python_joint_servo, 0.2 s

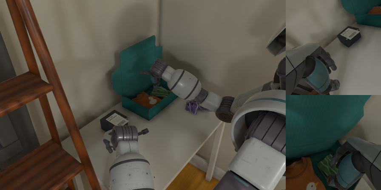R joints 56 11 -20 89 -19 -102 61, 829 -249 127, 6 -7 -100, 59 -80 9, 30, tips 22 32 152, 29 82 154, 6 84 154. L joints 28 53 -12 126 41 -72 26, 604 311 143, 5 -2 -100, -98 19 -5, 29, tips 21 -33 153, 30 -83 154, 6 -83 154. Torso joints 497. Base. Camera 7 776 999, 55 -60 -58, -74 -67 -1
right.servo_j([0.971, 0.194, -0.346, 1.558, -0.325, -1.773, 1.062])
right.gripper.move(0.030)
right.move_thumb(0.022, 0.032, 0.152)
right.move_index(0.029, 0.082, 0.154)
right.move_middle(0.006, 0.084, 0.154)
left.servo_j([0.497, 0.924, -0.216, 2.194, 0.713, -1.263, 0.458])
left.gripper.move(0.029)
left.move_thumb(0.021, -0.033, 0.153)
left.move_index(0.030, -0.083, 0.154)
left.move_middle(0.006, -0.083, 0.154)
torso.move(0.497)
base.move(0.000, 0.000, 0.000)

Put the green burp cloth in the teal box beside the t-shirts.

right.servo_j([0.971, 0.194, -0.346, 1.558, -0.324, -1.773, 1.059])
right.gripper.move(0.035)
right.move_thumb(0.021, 0.031, 0.153)
right.move_index(0.030, 0.086, 0.155)
right.move_middle(0.006, 0.086, 0.155)
left.move_thumb(0.021, -0.034, 0.153)
left.move_index(0.030, -0.082, 0.154)
left.move_middle(0.006, -0.082, 0.154)
